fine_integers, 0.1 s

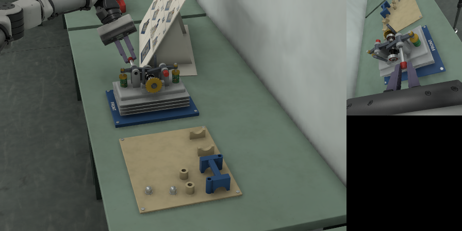R 771 257 972, -2 -75 -66, -88 32 -34, 14. Base. Camera 82 -1001 1695, 47 69 -55, 83 -56 -1
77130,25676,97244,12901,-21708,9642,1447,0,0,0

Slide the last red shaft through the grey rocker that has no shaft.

76927,25171,97315,12789,-21660,9627,47,-1,1,-1
